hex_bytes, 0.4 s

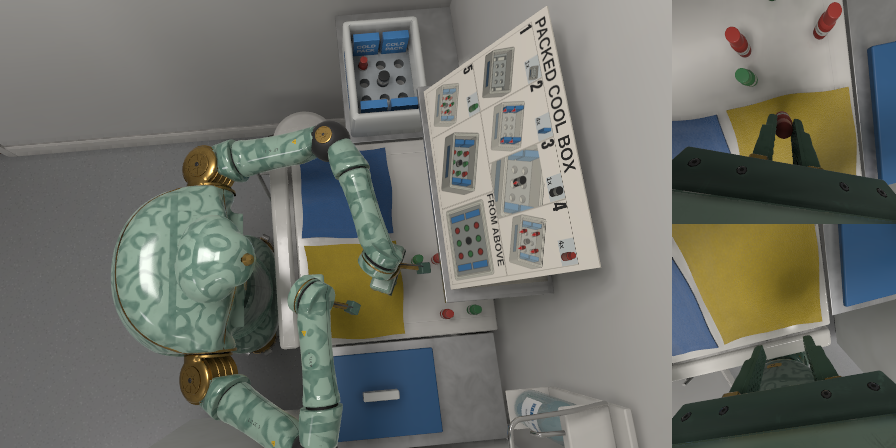R -48 1126 46, 0 100 0, 5 0 -100, 50. L 143 1171 115, 25 97 -8, -33 1 -94, 20. Base. Camera 1277, 0 98 21, 100 0 0

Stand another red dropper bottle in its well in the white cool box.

8008008008008008008BB67F54D5E987F800685FFF800800800
